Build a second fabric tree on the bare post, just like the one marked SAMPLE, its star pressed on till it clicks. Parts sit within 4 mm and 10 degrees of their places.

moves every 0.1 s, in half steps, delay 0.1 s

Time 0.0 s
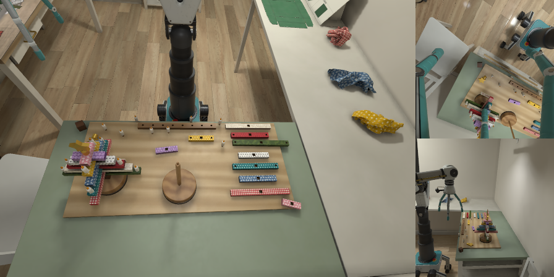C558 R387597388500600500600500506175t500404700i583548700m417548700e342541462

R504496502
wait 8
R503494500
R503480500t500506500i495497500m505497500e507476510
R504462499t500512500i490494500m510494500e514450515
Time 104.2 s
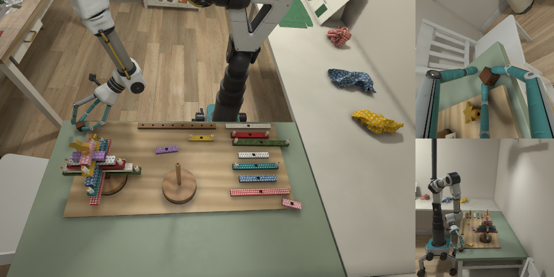C558 R392675368430558457549582531031t500478700i519511700m481511700e438543391

Rt500505498i490495497m510494497
Rt500510496i483491494m517491494
Rt500514495i477489491m523489491
Ri478491492
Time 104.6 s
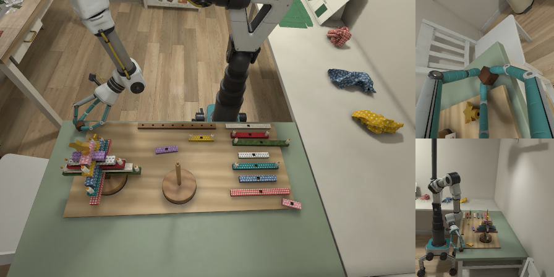C558 R392675368430558457549582531020t500488696i518505699m482505699e438543391

Rt500504498
R501492501t500502499i480494493m521494493
R500472503i480495493m520495493e495478521
R506448500503496503500t500503499i478494492m522494492e477452561
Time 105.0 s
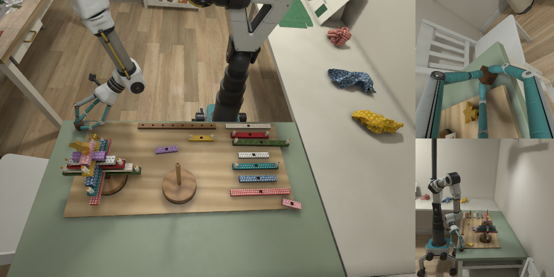C558 R392675368430558457549582531018t500491695i518504699m482504699e438542392

R519418494511490506500i477494492e485422581
R539396483524480511500m523493492e506400581
R567386466542464519500e541388557
R588384452556450525500m523494492e563388542
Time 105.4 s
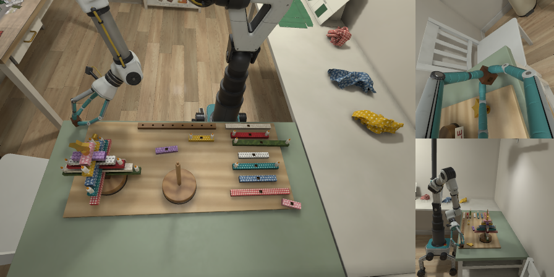C558 R395662367431558457543581540018t500491695i518504699m482504699e439527404

R602396445565442530500i477495492e574398530
R607406442568436533500e574412524
R609420441568434533500e566428521
R610428440568430533500e544444530
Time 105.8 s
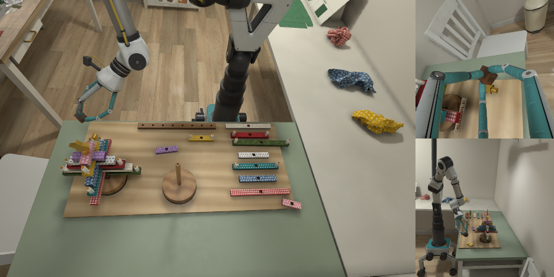C558 R412646358435563457512564576018t500491695i518504699m482504699e452511408

R610434440568430533500e524462535
R609438441568428533500e508476536
R609442441565426533500e497488530
R610446440564426531500e484502521
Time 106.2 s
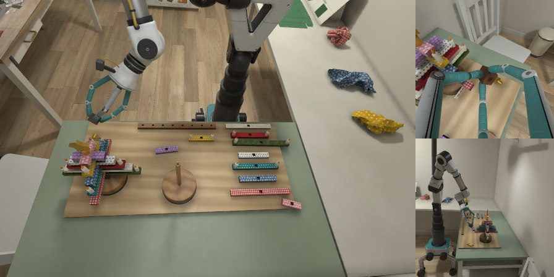C558 R430636348439567457469530590018t500491695i518504699m482504699e456505413

R610450440562424532500m524495492e468518510
R610452440562424532500i476495492e455534501
R609454441561422531500i476496492e448548488
R609456441558420531500e449558477
